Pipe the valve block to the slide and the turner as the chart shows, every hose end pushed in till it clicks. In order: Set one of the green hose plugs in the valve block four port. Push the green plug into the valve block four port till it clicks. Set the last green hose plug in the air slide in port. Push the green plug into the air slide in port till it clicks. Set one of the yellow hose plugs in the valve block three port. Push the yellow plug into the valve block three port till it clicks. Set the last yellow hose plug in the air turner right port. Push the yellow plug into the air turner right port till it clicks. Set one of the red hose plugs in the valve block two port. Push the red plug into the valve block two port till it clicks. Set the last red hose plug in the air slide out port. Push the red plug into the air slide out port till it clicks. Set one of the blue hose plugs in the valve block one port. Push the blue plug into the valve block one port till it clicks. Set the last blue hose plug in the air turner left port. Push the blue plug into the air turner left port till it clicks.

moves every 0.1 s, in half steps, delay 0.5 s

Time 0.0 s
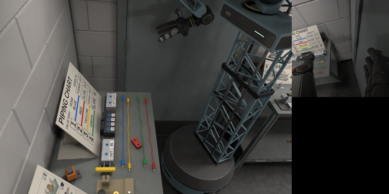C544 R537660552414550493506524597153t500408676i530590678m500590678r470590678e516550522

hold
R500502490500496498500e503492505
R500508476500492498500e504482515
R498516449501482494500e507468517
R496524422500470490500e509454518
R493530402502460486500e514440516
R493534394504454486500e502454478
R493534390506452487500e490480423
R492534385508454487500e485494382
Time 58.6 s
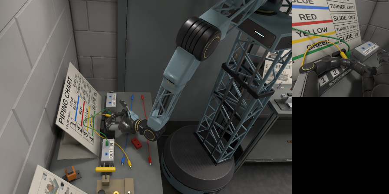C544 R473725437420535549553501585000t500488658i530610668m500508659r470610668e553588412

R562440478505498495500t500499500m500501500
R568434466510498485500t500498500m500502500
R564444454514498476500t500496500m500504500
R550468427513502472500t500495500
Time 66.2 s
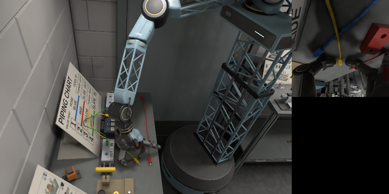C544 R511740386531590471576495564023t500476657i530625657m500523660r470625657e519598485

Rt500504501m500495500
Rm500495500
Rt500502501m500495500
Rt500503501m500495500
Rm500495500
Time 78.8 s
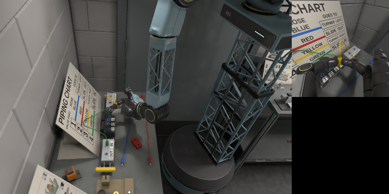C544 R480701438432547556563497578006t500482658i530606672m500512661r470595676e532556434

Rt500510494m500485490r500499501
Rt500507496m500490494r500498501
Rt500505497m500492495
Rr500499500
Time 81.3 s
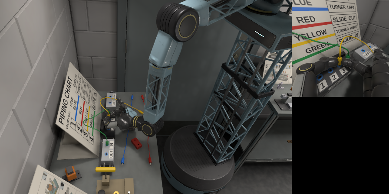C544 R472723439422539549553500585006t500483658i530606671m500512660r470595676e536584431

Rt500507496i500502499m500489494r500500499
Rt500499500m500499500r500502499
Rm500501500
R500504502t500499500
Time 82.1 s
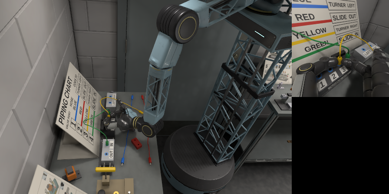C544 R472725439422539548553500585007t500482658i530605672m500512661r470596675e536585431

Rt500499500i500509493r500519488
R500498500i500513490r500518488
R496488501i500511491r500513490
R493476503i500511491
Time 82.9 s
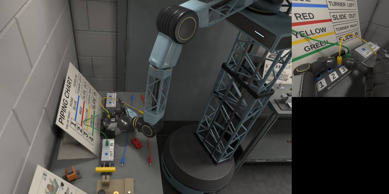C544 R472725439422539548553500585018t500477658i530615665m500518661r470618662e536585431

Rm500500499
Rt500501500m500498499r500503497
Rt500504500m500494500
Rt500505500m500495500
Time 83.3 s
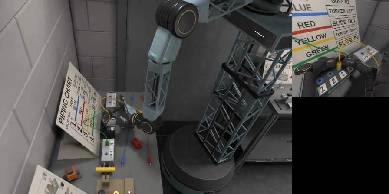C544 R470719440422539548552500585016t500479658i530624658m500518661r470621660e535580432

Rm500495500r500504496
Rt500504500m500495500
Rt500504500m500495500
Rt500504500m500495500
Rt500504500m500495500
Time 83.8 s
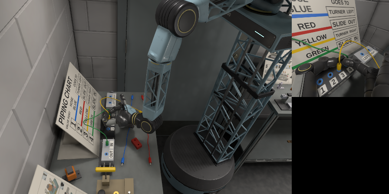C544 R470719440422539549553500585011t500481658i530625657m500515660r470620661e535580432

Rt500505499m500494499
Rt500501499m500498499
Rt500508495i500497502m500487492r500503497
Rt500515490i500494505m500476483r500499500
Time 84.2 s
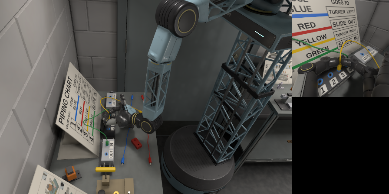C544 R470719440422539549553500585002t500485658i530625657m500510660r470620661e535580432

Rt500521485i500493506m500468474r500496503
R500506500i500492506m500470476r500494504
R500512500t500516490i500492506m500475482r500495504
R502516500t500512493i500492506m500480487r500495503
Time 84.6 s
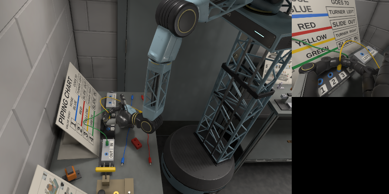C544 R470719440422539549553500585000t500486659i530625657m500509661r470620661e535579432

R502522502i500492505
R502524502t500515491i500492505m500477484
R502526502t500517489i500492505m500474481r500503498
R502520500t500518488i500492505m500472478
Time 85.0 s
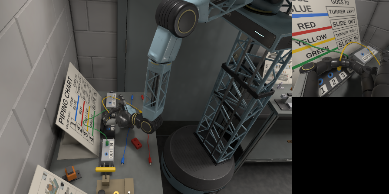C544 R470719440422539549553500585000t500489656i530616664m500505658r470610669e535580432

Ri500492505
Ri500494503
Ri500497501m500472479
Rr500506496
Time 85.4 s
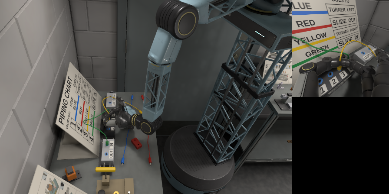C544 R470721440422539548553500585000t500489656i530607670m500506658r470602674e535582432

R502510500t500513492i500507496m500479485
R502498500t500501498i500517490m500496496r500513491
R511490494t500492501i500520487m500510501r500519486
R525480486t500490502i500518488m500513502r500516487
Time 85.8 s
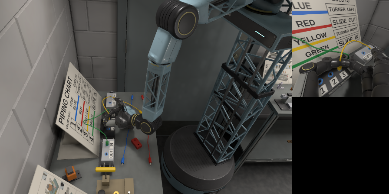C544 R470721440422539548553500585000t500489656i530598675m500506658r470604673e535582432

R546460481500496498500t500490502i500514489m500513502r500509493
R560444481498490489500t500498501m500504501r500505496
R554444490496478477500t500498500i500503497m500502500r500505496
R545452499491470466500t500497500i500503497m500503500r500504497
R542464515487468457500t500495500m500504500
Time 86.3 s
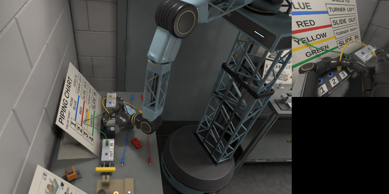C544 R470720440422540548553500585000t500487656i530611667m500508659r470613666e535580432

R545474525483470453500t500496500
R547486538480478448500
R546496544478486446500
R543502547477496444500
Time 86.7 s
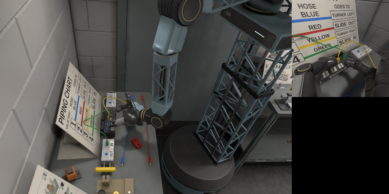C544 R481711436422547541545498589016t500480658i530622659m500518660r470622659e535565430

R539508547475506443500
R535510544474514445500
R533512544476518448500
R528512541480522450500
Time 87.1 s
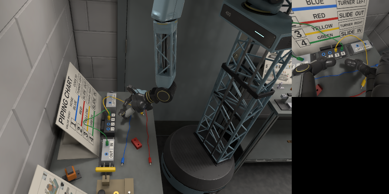C544 R490706440434573519525497597023t500476658i530622659m500522660r470624658e528542445

R525512534481522454500
R524514528480522458500
R523516534480526458500e503520466
R524520538481530456500e495536481
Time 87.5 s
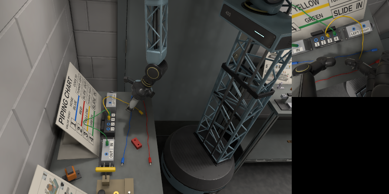C544 R500708449466594506528504596024t500475658i530622659m500522660r470624658e522530468

R528530541481532456500
R525540536478534458500
R520552529476534462500
R511560520477530466500
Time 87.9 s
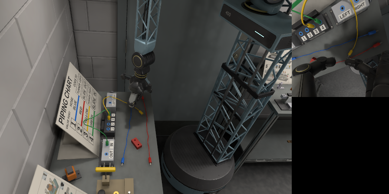C544 R506711456496600495544506589024t500475658i530622659m500522660r470624658e522528469

R505556509485520479500
R502542502491510491500
R500522498496504497500
hold
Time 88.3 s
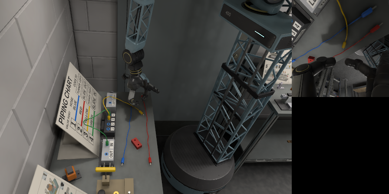C544 R512717463522595478565502576024t500475658i530622659m500522660r470624658e519538471

hold
hold
R502512500
R502526500
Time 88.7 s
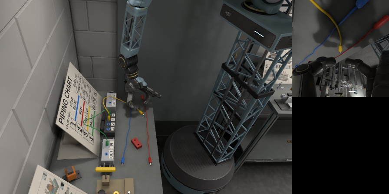C544 R514727465533587464576498565024t500475658i530622659m500522660r470624658e515554481

R502534500500498500500
R500532498
R500530498
R500528500
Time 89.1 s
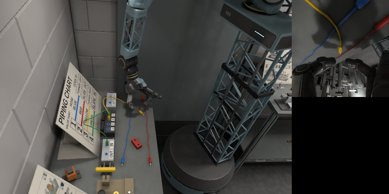C544 R514728465533587463576499564024t500475658i530622659m500522660r470624658e515555481

R500526502
R502520502
R500512500i500502498
Ri500498501
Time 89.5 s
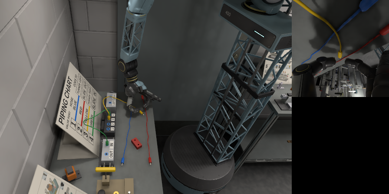C544 R514734465533587463576498565024t500475658i530622659m500522660r470624658e515561481

hold
hold
Rt500500501i500497502
Rt500501501i500501499m500498500
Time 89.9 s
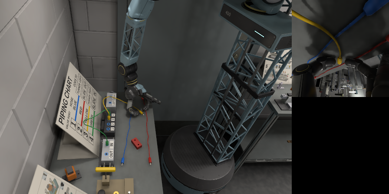C544 R515739465534587464576498565024t500475658i530625657m500522660r470624658e515566481

Rt500505501i500501499m500495500
hold
Rm500495500
Rt500503501m500495500
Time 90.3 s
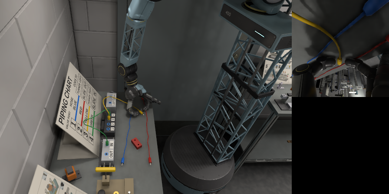C544 R515740465534587465576497565024t500475657i530624657m500522660r470624658e515567480

Rm500495500
Rt500503500m500495500
Rt500503500m500495500
Rt500501499m500497498
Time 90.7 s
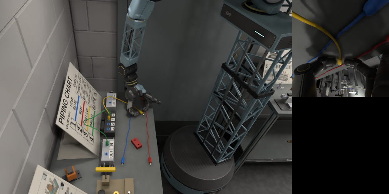C544 R515740465534587464576497565017t500478657i530625657m500519660r470624658e515567480

Rt500505497i500497503m500490494r500498502
Rt500509495i500493506m500484490r500494505
Rt500510495i500489509m500483490r500491508
Ri500490508r500491507
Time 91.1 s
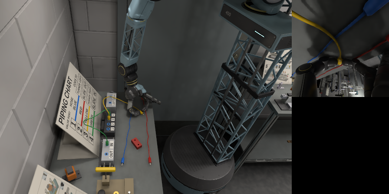C544 R514740465533587464576497565010t500481658i530625657m500514660r470624658e515567480

R498498500t500510495i500493506r500492506
R498490498i500493506r500494505
R496480497i500492506r500497502
R498466500497498504500
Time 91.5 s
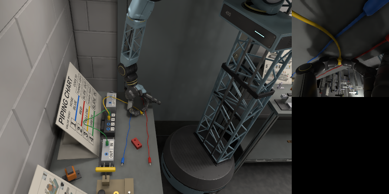C544 R515740465534587464576497565007t500482657i530625657m500512659r470622660e515567480

R498438500505496507500i500492506m500483490r500498501
R500414500516492515500i500492505m500485492r500498501
R498404498525488522500t500508496i500492505m500487493r500497502
R498410498530486527500t500509496i500492505m500486492r500496502
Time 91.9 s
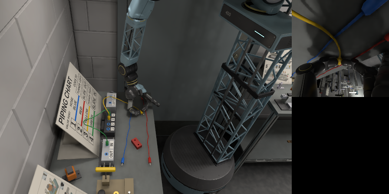C544 R515739465533587464576497565007t500482657i530622659m500512660r470609670e515566481

R494418501531484531500t500510495i500492505m500484491
R491424505531484535500t500510494i500492505m500483490r500498501
R485430508530484537500t500511494i500492504m500482489r500497501
R478438509530484537500i500493503
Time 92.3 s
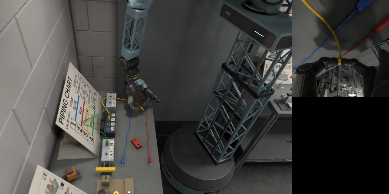C544 R514727465529590469575499566006t500482658i530613666m500512660r470607671e516551478

R466448511530484537500
R457456515530484539500i500496502r500496502
R447468518530486539500e509492479
R440478521530486541500r500496502e506512462
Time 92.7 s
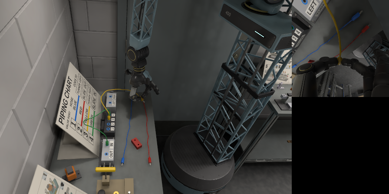C544 R512710466510599491568500574006t500482658i530603672m500512660r470603673e523527468

R436492522530488541500
R436506522528488543500
R435522524528490543500
R435532524525492545500
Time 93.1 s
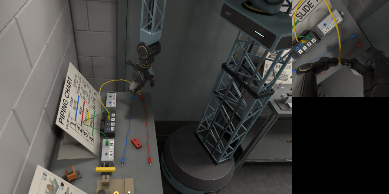C544 R505698469483598511558501581006t500482658i530596675m500512660r470600674e526516469

R436542522523494544500
R438550522521496544500
R441558525518498541500
R447564526514498537500
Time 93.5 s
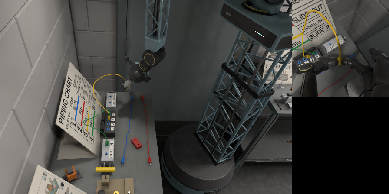C544 R492696474455585527550499586006t500482658i530594677m500512660r470596676e527521461

R458556522510498524500
R473542516
R485520506
R495508503500500502500
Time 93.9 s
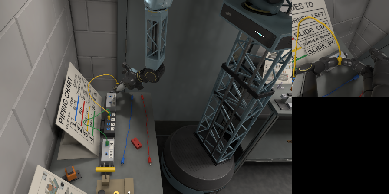C544 R478703479432563537547498588006t500482658i530594677m500512660r470596676e524544452

Rt500510495m500484491r500498500
Rt500507496i500499500m500489494r500498501
Rt500505497m500491495
hold
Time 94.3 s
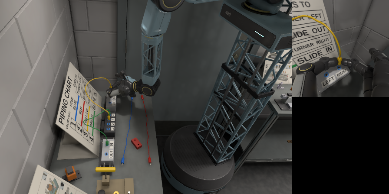C544 R468714484422548541546500589006t500482658i530594677m500512660r470596676e524565449

Ri500501500
hold
hold
R502514498498500498500
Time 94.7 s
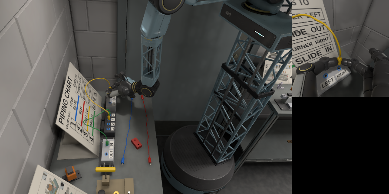C544 R468714484422547541546500589006t500482658i530594677m500512660r470594676e524566449

R502532498e502526498
R502536500498500498500e502528498
R500526500
R500516500t500506497r500501499
R500512500
R500512500
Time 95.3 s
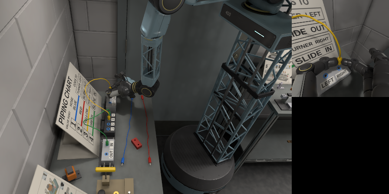C544 R468715484422548541546500589006t500482658i530594677m500512660r470594677e524567449

R500510500
R502506500
Rm500490495
Rt500507496m500488493
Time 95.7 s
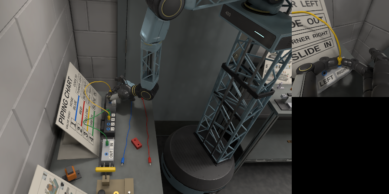C544 R468721484423549540547500589006t500482658i530594677m500512660r470594677e524572449

Rt500508495m500486492
R500502500t500510495m500484491
Rt500511494i500501499m500482489
R500506500t500517490i500503498m500474482r500502499
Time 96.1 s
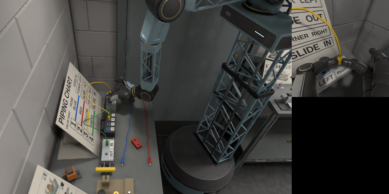C544 R468723484423549540546500589006t500482658i530594677m500512660r470595676e524574450

R500512500t500520487i500502499m500469476
R500514500t500521487i500501500r500501500
R500514500t500521486i500499501m500468476r500499500
R502508500r500498501
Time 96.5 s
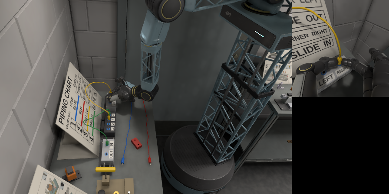C544 R468723484423549540546500589006t500482658i530594677m500512660r470595676e524574450

R502504500t500519488m500470479
R500502500t500509495m500485492r500501500
Rt500500499i500501499m500499500
Rt500499500m500501500
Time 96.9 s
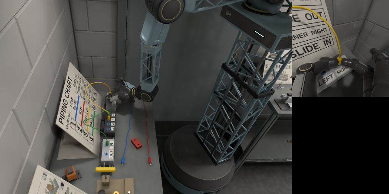C544 R468724484423549540546500589006t500483658i530596676m500512660r470597675e524575450

Rt500499500
Rt500499500i500501500m500501500
Rt500497500m500502500
Rt500494500i500505498m500506500r500505497
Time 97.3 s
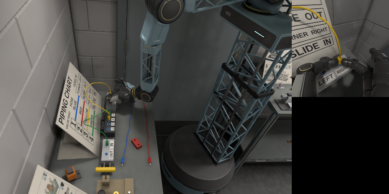C544 R468724484423549540546500589006t500483658i530595676m500512661r470595676e524575450

Rt500495500i500516491m500506499r500516491
Rt500498500i500520488m500504499r500517490
Rt500501500i500519487r500516490
R498492502t500502500i500513490r500514489
